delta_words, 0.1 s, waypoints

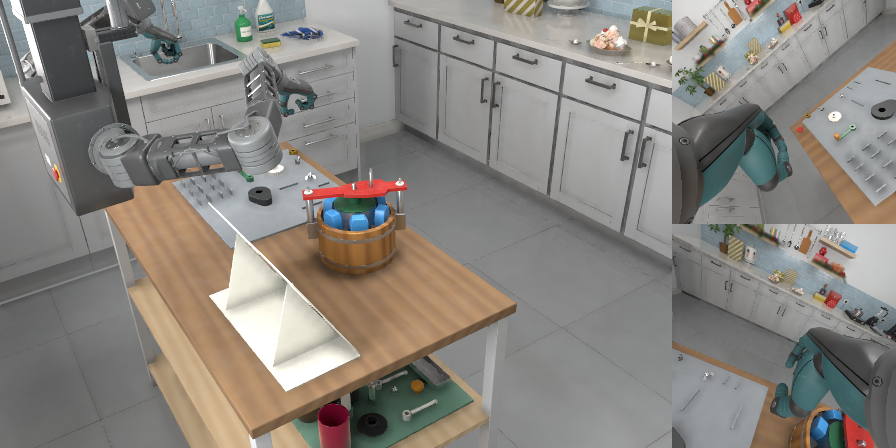R -143 696 1791, 2 97 22, 89 -12 45, 16, tips 17 25 106, 17 69 107, 6 44 74, -10 40 66. L -581 646 2154, 0 100 0, -92 0 -40, 0, tips 17 -39 106, 20 -51 108, 7 -43 68, -10 -41 60. Base. Camera 1035, -3 51 86, 100 6 0

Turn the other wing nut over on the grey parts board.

R down 33 away 73 tipaway 5 cw 5t500500500i500501501m500500499r500500500 L right 0 open 1t500498499i500501499m500500500r500500500 B500499500
